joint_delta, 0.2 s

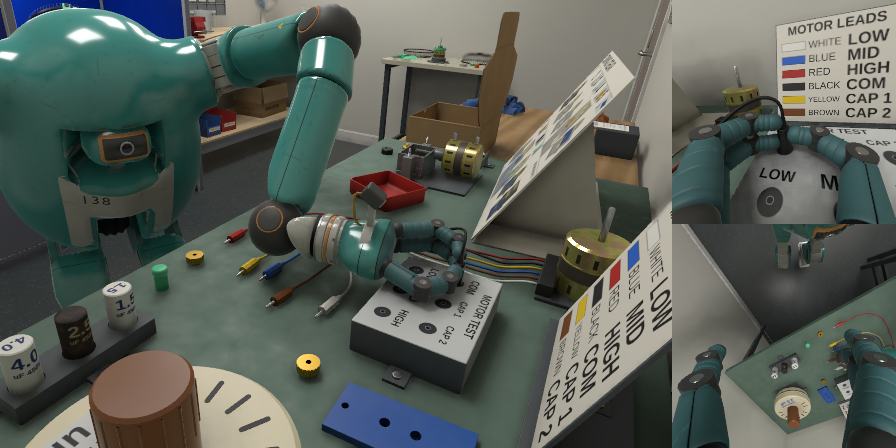R joints 160 63 -71 96 136 -115 -8, 354 -110 333, 0 0 -100, 0 100 0, 126, tips 0 -75 146, 12 74 147, -12 74 147. L joints 134 40 -133 88 -145 92 39, 728 271 62, 76 65 -4, 64 -75 -15, 5, tips 0 11 128, 12 -10 129, -12 -10 130. Torso joints 346. Base. Camera 1033 -115 338, -75 50 -44, 53 84 5

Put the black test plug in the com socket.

R499498499497498499498500 L488494499492498498505495t500487491i500511494m500512493 B500500500
